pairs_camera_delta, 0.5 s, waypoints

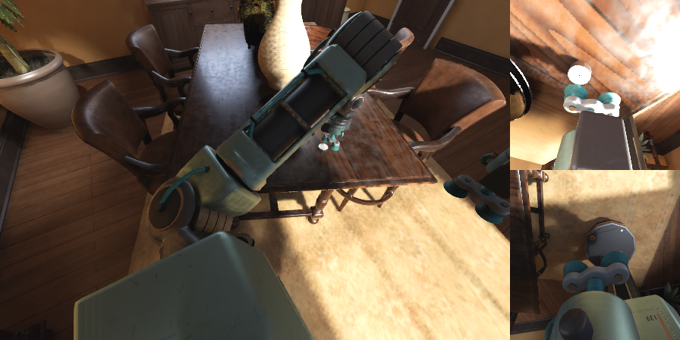R 333 48 316, 0 63 78, 48 68 -55, 40. L 282 -99 770, -1 63 77, 48 68 -56, 40. Camera 1512, 0 -63 -78

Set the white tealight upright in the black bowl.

R: position x=+0 y=+0 z=+1 | L: position x=+1 y=+20 z=+30 rotation rx=+0.1 ry=+0.1 rz=-0.1 grip=-40
